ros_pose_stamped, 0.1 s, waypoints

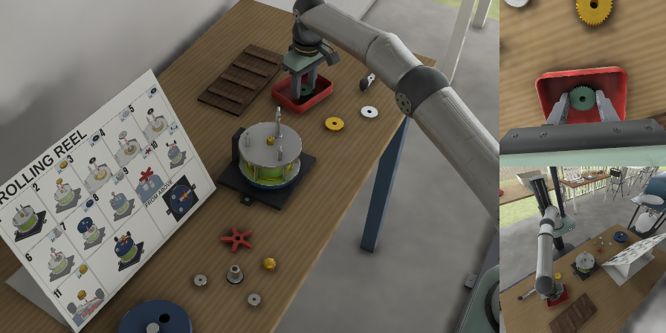R 682 -337 24, 0 0 -100, 29 96 0, 44. Camera 195 784 1056, 34 -59 -74, -87 -50 1
pose: {position: {x: 0.6821, y: -0.3371, z: 0.0237}, orientation: {x: -0.147, y: -0.989, z: 0.000, w: 0.001}}
gripper: {position: 0.0438}

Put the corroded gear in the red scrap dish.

pose: {position: {x: 0.6821, y: -0.3371, z: 0.0177}, orientation: {x: -0.149, y: -0.989, z: 0.000, w: 0.001}}
gripper: {position: 0.0538}
